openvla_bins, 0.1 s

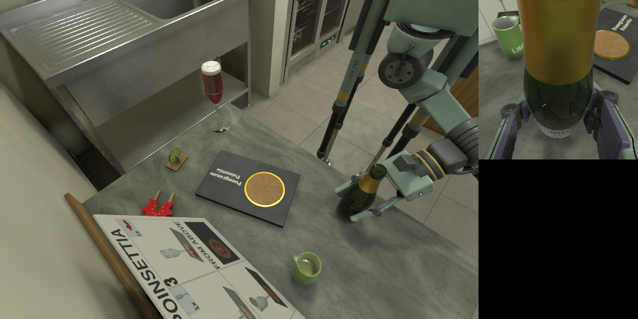R 251 98 550, -75 53 39, -24 -77 59, 53. Base. Camera 1434, -4 -60 -80

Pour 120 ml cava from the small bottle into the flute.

128 129 128 128 128 128 90 128 128 128
